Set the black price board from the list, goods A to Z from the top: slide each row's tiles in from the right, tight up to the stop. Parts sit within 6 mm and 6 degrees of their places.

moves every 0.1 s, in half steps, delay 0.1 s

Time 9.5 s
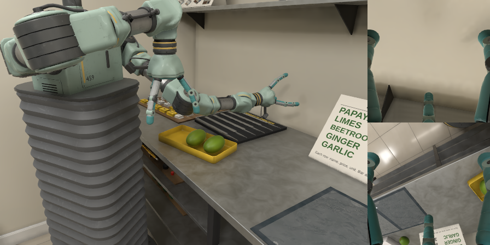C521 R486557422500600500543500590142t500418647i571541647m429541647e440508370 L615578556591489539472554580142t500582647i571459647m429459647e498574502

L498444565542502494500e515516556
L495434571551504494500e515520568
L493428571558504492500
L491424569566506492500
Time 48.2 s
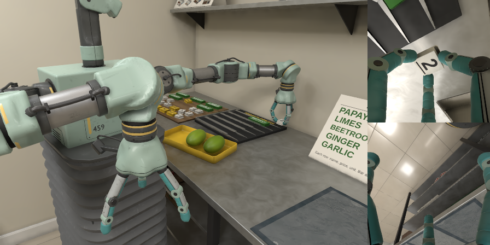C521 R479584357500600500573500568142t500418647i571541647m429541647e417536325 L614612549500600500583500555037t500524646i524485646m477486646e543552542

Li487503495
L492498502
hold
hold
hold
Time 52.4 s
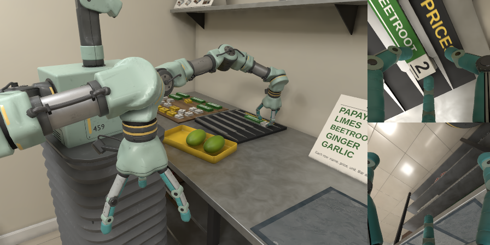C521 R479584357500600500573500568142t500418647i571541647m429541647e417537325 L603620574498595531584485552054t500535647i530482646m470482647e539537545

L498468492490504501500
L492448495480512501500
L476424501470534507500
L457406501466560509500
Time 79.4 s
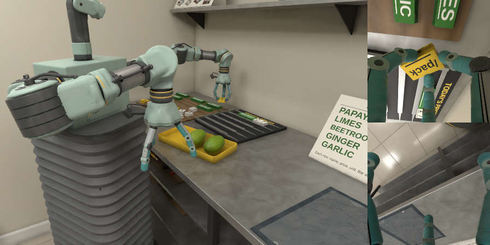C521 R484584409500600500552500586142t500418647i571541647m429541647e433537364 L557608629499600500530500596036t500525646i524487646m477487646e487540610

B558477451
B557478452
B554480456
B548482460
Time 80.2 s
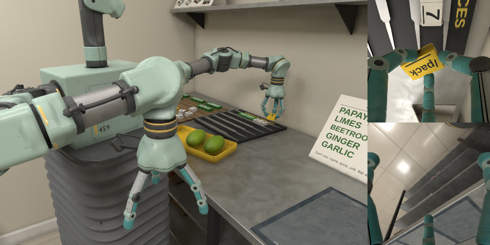C521 R488585359500600501569500572142t500418647i571541647m429541647e428537325 L607608558499600501550500587036t500525646i524487646m477487646e535540553

Lt500495498i487504495m513505495
hold
hold
hold
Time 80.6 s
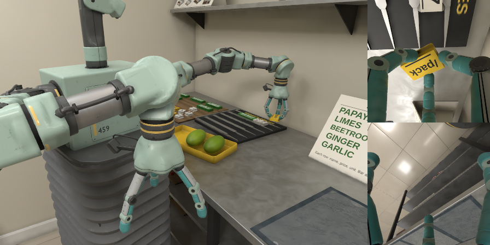C521 R487584359500600500570500572142t500418647i571541647m429541647e427537323 L608608556500600500551500586036t500525646i524487646m477487646e538540548

L496496492500500500500
hold
hold
hold
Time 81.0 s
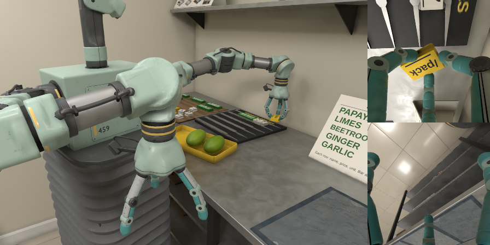C521 R487584357500600500570500571142t500418647i571541647m429541647e427537323 L608608555499600500551500586036t500525646i524487646m477487646e538540548

L500498497500476500500
R497498500 L509500491500452500500
L511502488500436500500
L509502491501438498500
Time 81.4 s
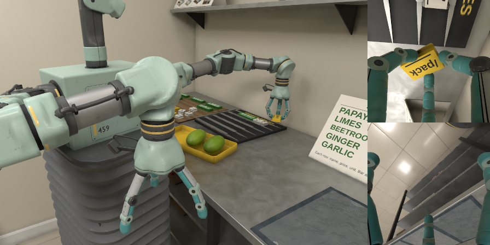C521 R487584358500600500570500571142t500418647i571541647m429541647e427537323 L610608554499600500531500595036t500525646i524487646m477487646e540544547

L505502493501444498500
L503502492500446497500
L502504494500440497500e510508490
L502506494500428497500
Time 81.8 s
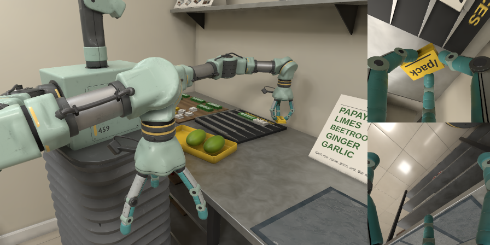C521 R487584358500600500570500572142t500418647i571541647m429541647e427537323 L612609553500600500501500600036t500525646i524487646m477487646e541547546

L502510494500418500500
L500512493500420500500
L498510496500432500500
L495506497498454499500
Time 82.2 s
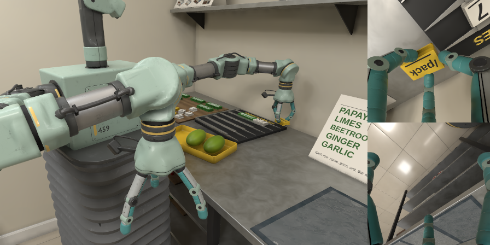C521 R487584358500600500570500571142t500418647i571541647m429541647e427537323 L613612552500600501451499587036t500525646i524487646m477487646e543546543

L494500498498478499500
hold
hold
L493494500
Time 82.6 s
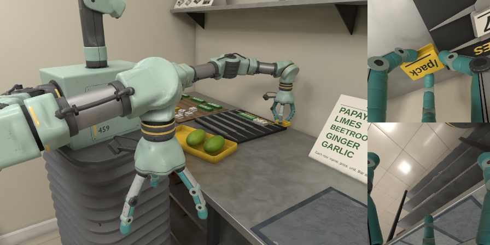C521 R487584358500600500570500572142t500418647i571541647m429541647e427537323 L614612552500600500443500582036t500525646i524487646m477487646e543546543

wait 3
Lt500496499m514504494
L491504499
L490522500500502500500
L487540501500504500500
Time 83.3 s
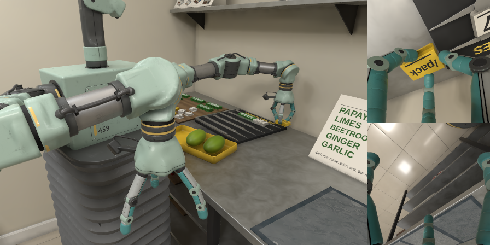C521 R487584358500600500570500571142t500418647i571541647m429541647e427537323 L614612552500600500443500582036t500525646i524487646m477487646e543546543

L488546503m513504495
L487538505
L487526508
L485514511
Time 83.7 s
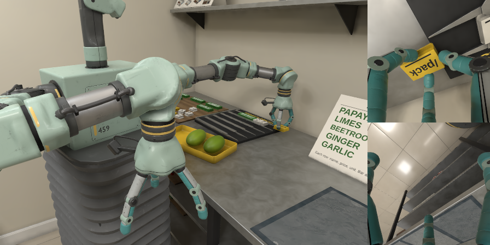C521 R487584358500600500570500571142t500418647i571541647m429541647e427537323 L612621553500600500445500583036t500525646i524487646m477487646e543550544

L480504520e480548520
L475498529e474564526
L471498533
L470496535
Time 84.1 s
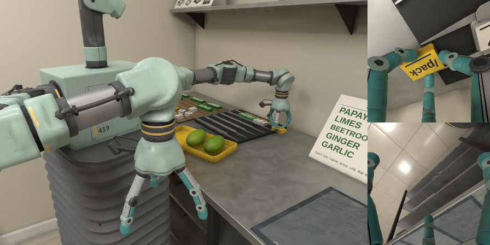C521 R487584358500600500570500571142t500418647i571541647m429541647e427537323 L610623556500600499445501583036t500525646i524487646m477487646e540559548

L477496523
L485496511
hold
hold
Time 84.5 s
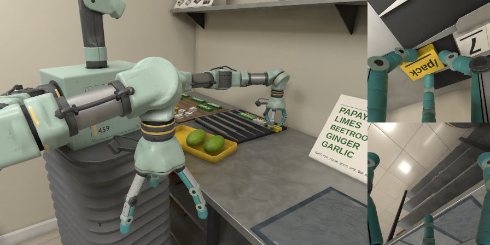C521 R487584358500600500570500571142t500418647i571541647m429541647e427537323 L608623560500600500445500583036t500525646i524487646m477487646e538562550

hold
L496494499501502498500t500496499i489503496m511503496
L496492499502502497500t500499500i496501499m504501499
L495492497504502498500t500501500i501500500m499500500
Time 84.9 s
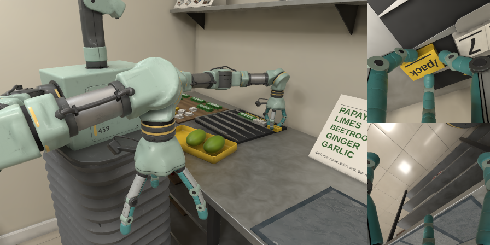C521 R487584358500600500570500571142t500418647i571541647m429541647e427537323 L608623560500600500445500583036t500525646i524487646m477487646e538562550

L493492495507502497500t500502500i502499500m498499500
L493488493515500493500t500503500i502498500m498498500
L494484491524500487500t500504500i503498500m497498500
L499480477536500481500t500507500i505497500m495497500e472516522
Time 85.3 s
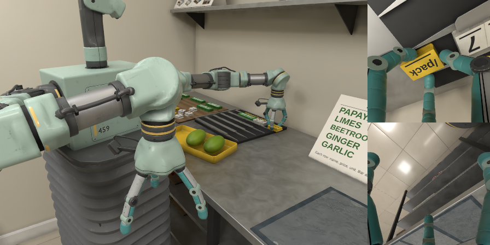C521 R487584358500600500570500572142t500418647i571541647m429541647e427537323 L608622560503600506446496584042t500528646i526486646m474486646e534565552

L509480460541500477500t500506500i504497500m496498500e486502512
L518486447532500483500i502498500
L524492446517500490500m499499500
L532496469t500501500
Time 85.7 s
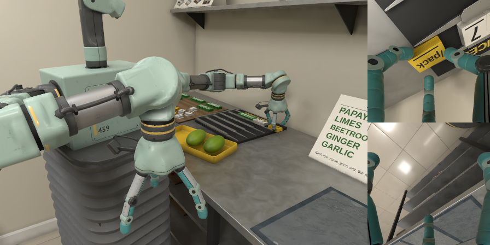C521 R487584358500600500570500571142t500418647i571541647m429541647e427537323 L610619554514595527444485582053t500534646i530483646m470483646e534564553

L532498496
L528498523
L517498534
L495498545
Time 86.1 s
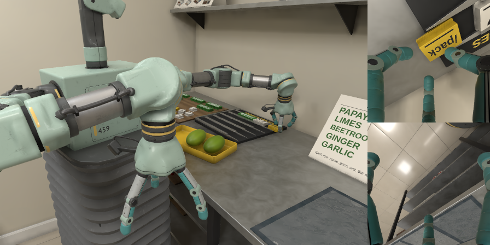C521 R487584358500600500570500572142t500418647i571541647m429541647e427537323 L616620552514595528444484582054t500535646i530483646m470483646e538559549

L474498553
L460498560
L456498562e461532531
L456498562e465520529
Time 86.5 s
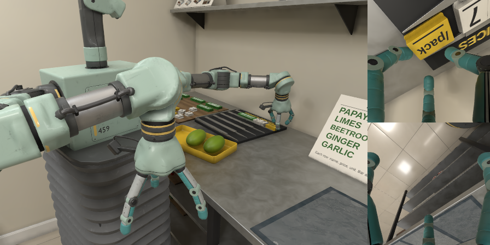C521 R487584358500600500570500572142t500418647i571541647m429541647e427537323 L613620562515595527444485582054t500535646i530483646m470483646e533565553

L457496563e466512527
L459496561
L461496558
L469496544
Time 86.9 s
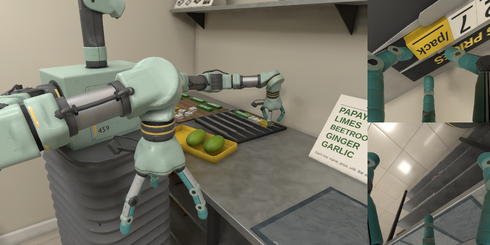C521 R487584358500600500570500571142t500418647i571541647m429541647e427537323 L606620573515595527445485582054t500535646i530482646m470483646e526568558

L480496528
L489496512
L495496504
L498492496
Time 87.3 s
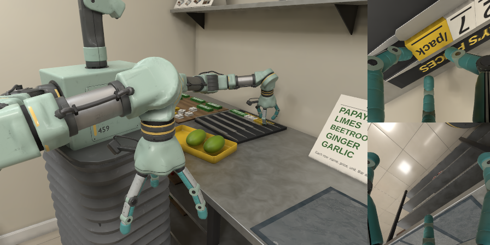C521 R487584358500600500570500571142t500418647i571541647m429541647e427537323 L603620578515595528445485582054t500535646i530481647m470483646e524569559

L501484491499502502500
L500468493487506511500
L496454499474516519500i500501500
L482444504467542526500
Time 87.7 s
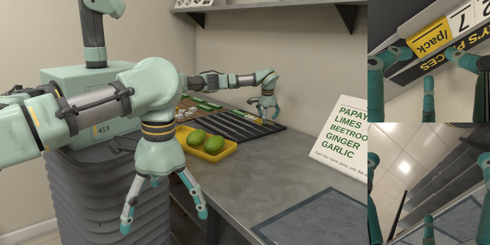C521 R487584358500600500570500572142t500418647i571541647m429541647e427537323 L603617577512596524446486583054t500535646i530482647m470483646e527565558

L468444507466566527500
L457454509473576520500
L451468509482570514500
L460482508491548506500
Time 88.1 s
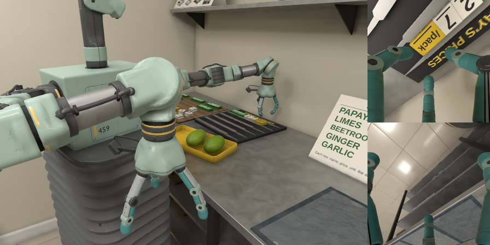C521 R487584358500600500570500572142t500418647i571541647m429541647e427537323 L599609577502600502481498598054t500535646i530483647m470483646e529559557

L475492504498526503500
hold
hold
L497496500
